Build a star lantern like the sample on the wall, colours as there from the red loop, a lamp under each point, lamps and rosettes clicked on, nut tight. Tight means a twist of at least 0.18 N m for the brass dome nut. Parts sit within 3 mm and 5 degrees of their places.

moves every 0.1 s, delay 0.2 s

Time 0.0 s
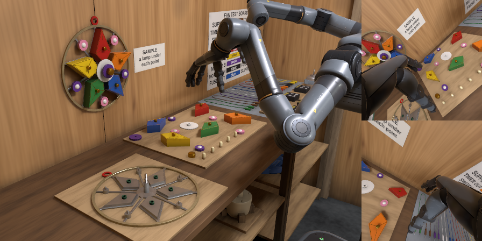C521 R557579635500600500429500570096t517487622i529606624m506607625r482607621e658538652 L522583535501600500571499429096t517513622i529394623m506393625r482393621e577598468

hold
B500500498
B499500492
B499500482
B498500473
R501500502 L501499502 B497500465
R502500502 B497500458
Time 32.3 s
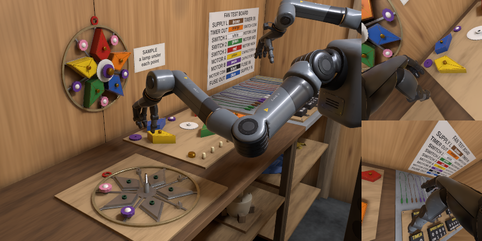C521 R593579640500600500469500595096t517487622i529606623m506607625r482607621e691538609 L470623542501600500561499421047t517485623i526422625m506421625r487460566e545597461

L538499538501509500500
L540499535501508500500
L543499532500509499500
L545500529500509499500
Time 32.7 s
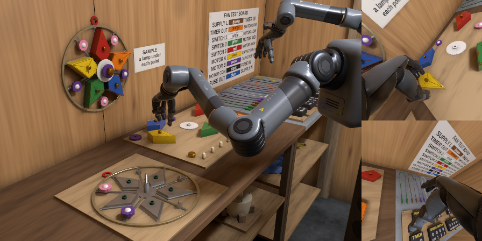C521 R593579640500600500469500595096t517487622i529606623m506607625r482607621e691538609 L487622559500600500550499413047t517485623i526422625m506421625r487460566e543598464

L546500527501508500500
L548499524501508500500
L549499522500508499500
L550500520500508499500
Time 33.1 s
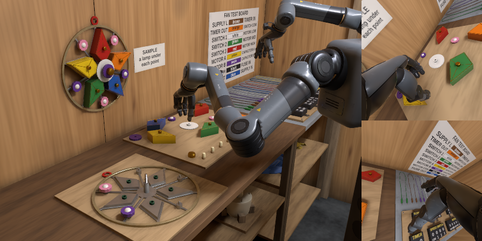C521 R593579640500600500469500595096t517487622i529606623m506607625r482607621e691538609 L507623571501600500538500408047t517485623i526422625m506421625r487460566e543600467

L550500518500507500500e497500504
L551500515500507500500
L551501513500507500500
L548503512500507499500
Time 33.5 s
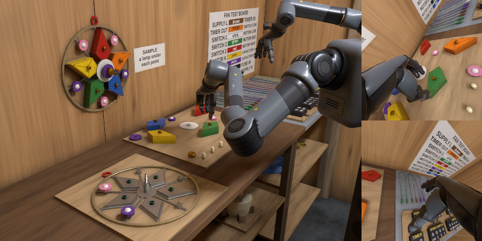C521 R593579640500600500469500595096t517487622i529606623m506607625r482607621e691538609 L529622578501600499528499404047t517485623i526422625m506421625r487460566e542601469

L544504510500506499500e507518513
L534506507501504500500e535549523
L525506504501503500500e556563531
L520507503499503499500e556550530
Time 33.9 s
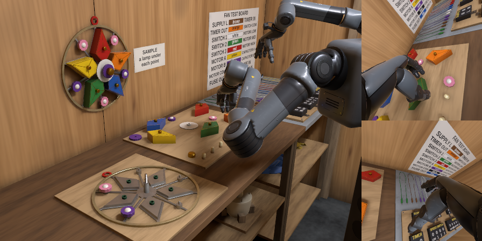C521 R593579640500600500469500595096t517487622i529606623m506607625r482607621e691538609 L549624582501600499519499402047t517485623i526422625m506421625r487460566e543604474

L518507503499503499500e546532524
L517507502e537521517
L514509501500502500500e525512507
L511512501e514504498
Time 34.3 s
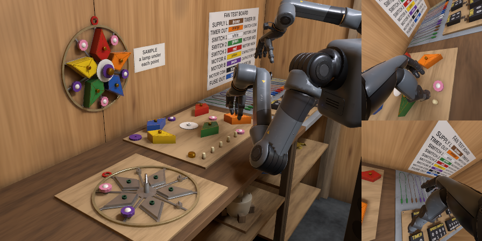C521 R594579640500600500469500595096t517487622i529606623m506607625r482607621e691538609 L558627583502600500515500401047t517485623i526422625m506421625r487460566e565625484

L506511501e506500495
L502506501e502499498
hold
hold
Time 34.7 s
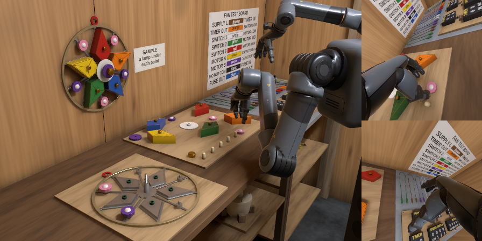C521 R594579640500600500469500595096t517487622i529606623m506607625r482607621e691538609 L562631584501600500513500401047t517485623i526422625m506421625r487460566e573628485

hold
L500499499
hold
hold
L500501500
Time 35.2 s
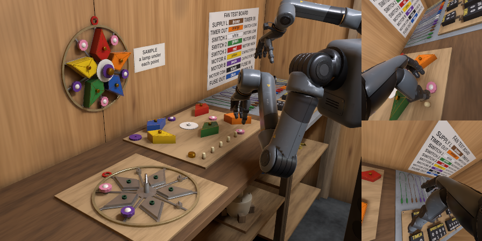C521 R594579640500600500469500595096t517487622i529606623m506607625r482607621e691538609 L562631584501600500513500401047t517485623i526422625m506421625r487460566e573628484

L500507500
L500514500500501501500
L500520501
L500524501
L500522500
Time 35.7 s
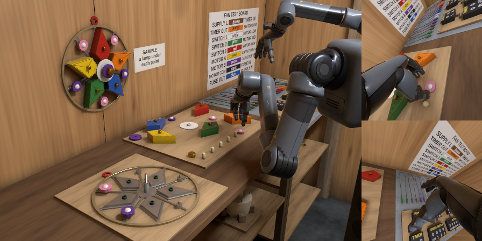C521 R594579640500600500469500595096t517487622i529606623m506607625r482607621e691538609 L562634584501600500513500401047t517485623i526422625m506421625r487460566e574628483

L500517500t500497500i500503500m500503500
L501510500t500495500i500505500m500505500
Lm500505500
L500501500t500496500i500505500m500505500
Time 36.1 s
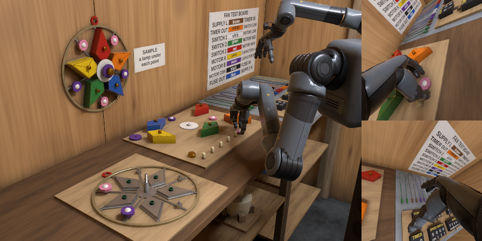C521 R594579640500600500469500595096t517487622i529606623m506607625r482607621e691538609 L562643584501600500513500401046t517484623i526422625m506422625r487460566e576628479

Lt500496500i500505500m500505500
Li500505500m500505500
Lt500496500i500505500m500505500
Lt500495500i500505500m500505500
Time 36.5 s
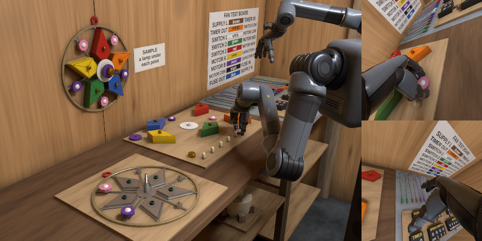C521 R594579640500600500469500595096t517487622i529606623m506607625r482607621e691538609 L562644584501600500512500401035t517481623i526429625m506429625r487460566e577628478

Lt501500500i500503500m500499500
Lt501495499i500501499m500501499
Lt501491498i500503499m500503498r500500498
Lt501487498i500504499m500505498r500500497
hold
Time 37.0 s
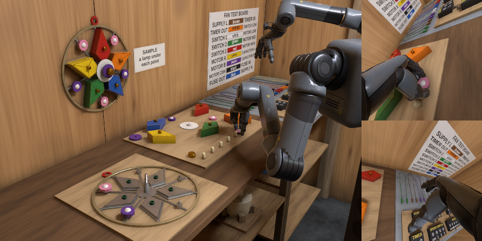C521 R594579640500600500469500595096t517487622i529606623m506607625r482607621e691538609 L562644584501600500512500401032t517481624i525432625m506431625r487460566e577628478

L500499500i500505499m500505499r500500497
L500489500r500500497
L498477500i500506499
L489466497500501500500r500500497
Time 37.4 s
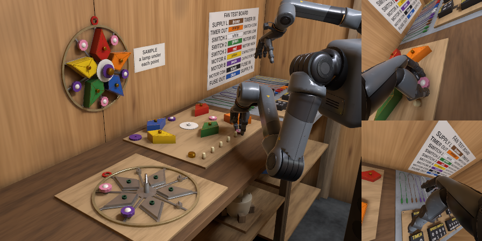C521 R594579640500600500469500595096t517487622i529606623m506607625r482607621e691538609 L562644584501600500512500401030t517478623i525432625m506432624r487460563e577628478

L479462493499502500500
L466467489499503500500
L457478485500503500500r500499498
L452486482500503500500e488495501
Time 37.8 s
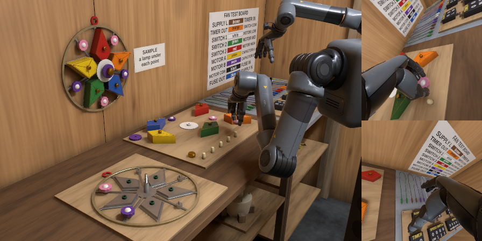C521 R594579640500600500469500595096t517487622i529606623m506607625r482607621e691538609 L557631583500600500511499401030t517478624i525432625m506432625r487460560e571627483

L452492480500503500500e489495499
L452496477500503500500r500499499e489494496
L453499476500503500500
L454500474500503500500
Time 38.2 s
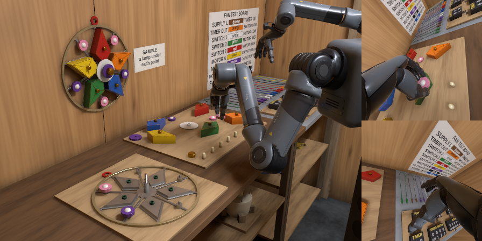C521 R593579640500600500469500595096t517487622i529606623m506607625r482607621e691538609 L537624576501600500506500400030t517478624i525432625m506432625r487459558e565625485

L455500471499503501500
L457500468499503501500
L460500466500503500500
L462500463500504500500
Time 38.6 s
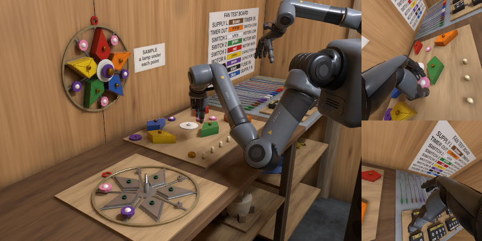C521 R593579640500600500469500595096t517487622i529606623m506607625r482607621e691538609 L516624566501600499501499400030t517478624i525432625m506432625r487458557e559622482

L465500461500504500500e491492492
L469501458499504500500e493492491
L472501455499504501500e493486481
L476500452500504501500e494481472
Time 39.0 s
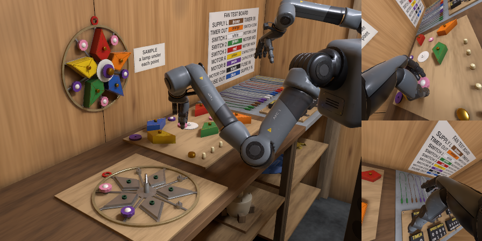C521 R593579640500600500469500595096t517487622i529606623m506607625r482607621e691538609 L499624550501600500495500400030t517478624i525432625m506432625r487458557e555618478

L481499450500504500500e497479469
L486499449500504500500e500480470
L490500449500504500500e503479469
L495501448499504500500e507480470
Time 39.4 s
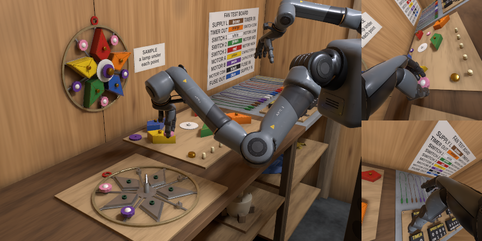C521 R593579640500600500469500595096t517487622i529606623m506607625r482607621e691538609 L488624530500600500489500401030t517478624i525432625m506432625r487458557e552610468

L499500446499504500500e510479470
L503500447500503500500e512480471
L505500447500503500500e514480472
L509500447500504500500e516480474
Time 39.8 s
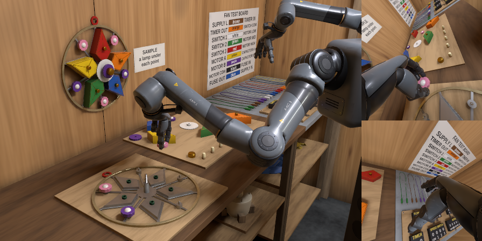C521 R593579640500600500469500595096t517487622i529606623m506607625r482607621e691538609 L484624507500600499483499401030t517478624i525432625m506432625r487458557e555602455

L512500448499504500500e516486480
L514501449499503500500e517492485
L516503449500503499500
L518506450500503499500
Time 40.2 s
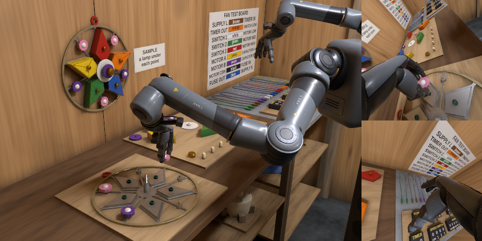C521 R593579640500600500469500595096t517487622i529606623m506607625r482607621e691538609 L487624484500600499478499403030t517478624i525432625m506432625r487458557e561594443

L519510452499503499500
L518516458499503500500
L516521466500503500500
L511522479t500490498r500499499
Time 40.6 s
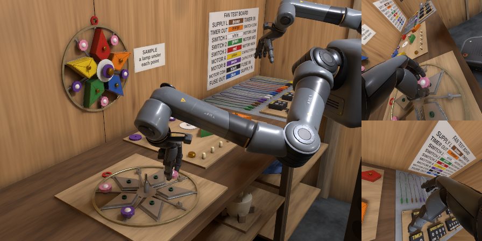C521 R593579640500600500469500595096t517487622i529606623m506607625r482607621e691538609 L493626462500600500473500404030t517478624i525432625m506432625r487458557e569592438

L505518491
L501510497
L500503500
hold
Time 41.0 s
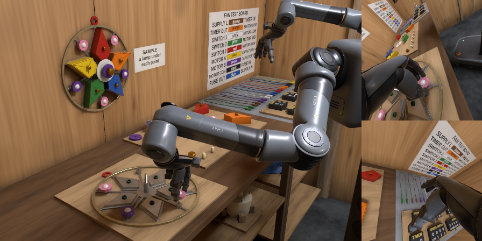C521 R594579640500600500469500595096t517487622i529606623m506607625r482607621e691538609 L498634452500600500471500404030t516478623i525432625m506432625r486457556e573594437

hold
hold
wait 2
L500500500500501500500
hold
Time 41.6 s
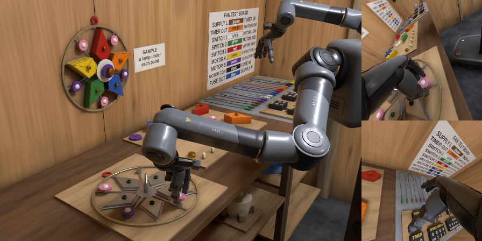C521 R593579640500600500469500595096t517487622i529606623m506607625r482607621e691538609 L498636452500600500471500404030t516479623i525433625m506432625r486457556e573594437

hold
L501502500
L502505500
L501507500
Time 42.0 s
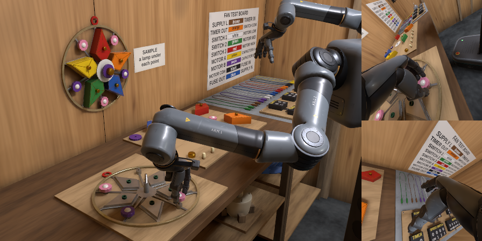C521 R593579640500600500469500595096t517487622i529606623m506607625r482607621e691538609 L498636452500600500470500405030t516479623i525433625m506432625r486457556e573594437

L500507500
L500506500
L500505500
L500504500
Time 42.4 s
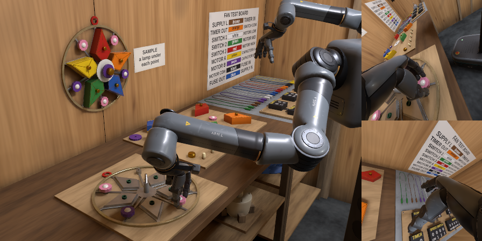C521 R593579640500600500469500595096t517487622i529606623m506607625r482607621e691538609 L498639452500600500470500405030t516479623i525432625m506432625r486457556e574595438

hold
hold
Lt502490498
Lt503486497i499507498m500507498r500500501
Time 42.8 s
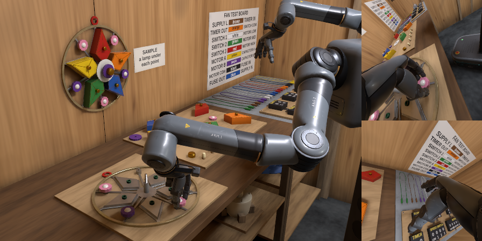C521 R594579640500600500469500595096t517487622i529606623m506607625r482607621e691538609 L498640452500600500470500405030t516479623i525433625m506432625r486457556e574595438

L500503500t504475493i499513496m500512495r500501502
L500506500t504465488i499518494m500517493r500501501
L501508500
L500511500t504464487i499518494m500517494r500499499
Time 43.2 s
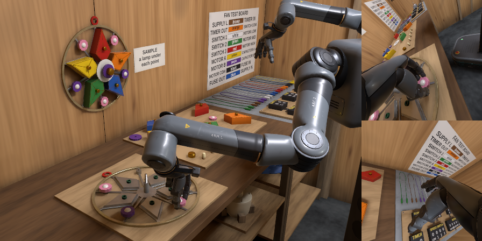C521 R594579640500600500469500595096t517487622i529606623m506607625r482607621e691538609 L498640452500600500470500405029t517478623i525433625m506433624r486457557e574595438

L500512500
L500513499
L499513499
hold
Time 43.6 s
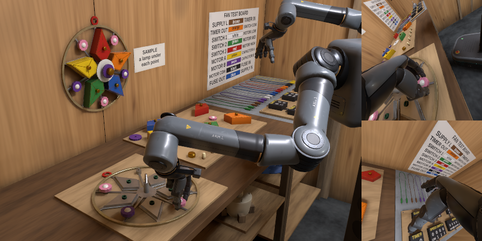C521 R594579640500600500469500595096t517487622i529606623m506607625r482607621e691538609 L498641452499600500470499405027t517478623i525435624m506433624r486457557e574596438

L499512499
hold
L499511499
L499505499
L499498499t502472492i499512497m500512496
L499497499t501490498i500504499m500505499
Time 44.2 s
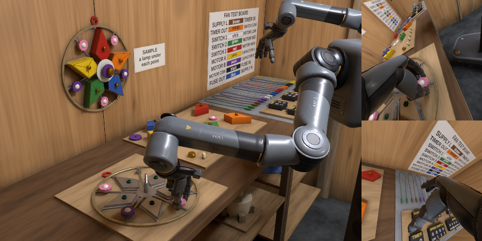C521 R594579640500600500469500595096t517487622i529606623m506607625r482607621e691538609 L498641452499600500470500405027t518478623i525435624m506434623r486457557e574596438

L500496499t500501500i500500499m500500499
Lt500501500i500499500m500499500
Lt500501500i500498500m500498500
Lt500501499i500498500
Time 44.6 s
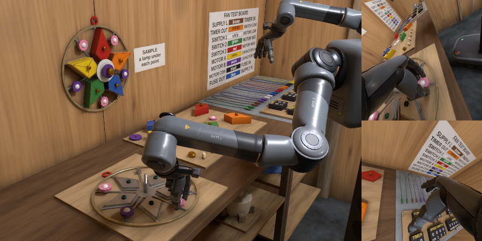C521 R593579640500600500469500595096t517487622i529606623m506607625r482607621e691538609 L498640452500600500470500405029t517479624i525434624m506433624r486457557e574596438

Lt500504499i501494500m500495500r500501501
Lt500505499i501493500m500493500r500501505
Lt500503500i501493500
L500496501i500495501m500495501r500501505
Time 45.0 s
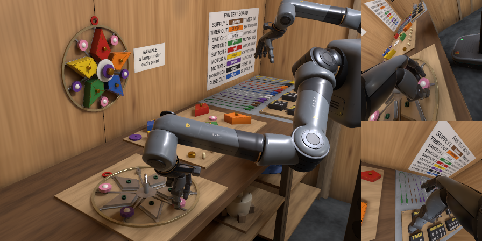C521 R594579640500600500469500595096t517487622i529606623m506607625r482607621e691538609 L498640451500600500470500405035t517482623i526431624m506430624r486457557e574595438

L500486502500499500500i500496501m500496501r500501505
L499475507500497500500r500501504
L498467518500494500500m500499500r500501503
L497467530500492500500i500499500
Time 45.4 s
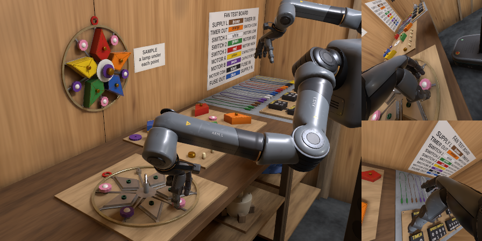C521 R593579640500600500469500595096t517487622i529606623m506607625r482607621e691538609 L498637452500600499470500404045t517485623i526423625m506423625r487459563e574595438

L496475541500492500500
L495485549501491500500
L495494552501491500500
L495499554501491500500e495508507
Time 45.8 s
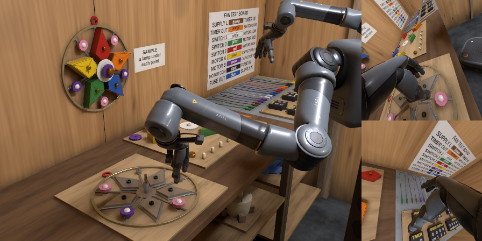C521 R594579640500600500469500595096t517487622i529606623m506607625r482607621e691538609 L497624464500600499481499402047t517485623i526422625m506422625r487460566e574594437

L495500553501491500500
L495499553500491500500
L495499554500491500500
L495500554501491501500
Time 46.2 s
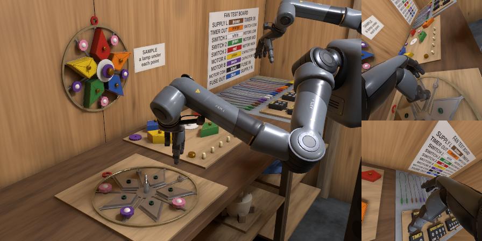C521 R593579640500600500469500595096t517487622i529606623m506607625r482607621e691538609 L496623485500600499493499400047t517485623i526422625m506422625r487460566e572598440

L495500554501491501500
L495500554500491500500
L494500553500491500500
L495500553501491501500
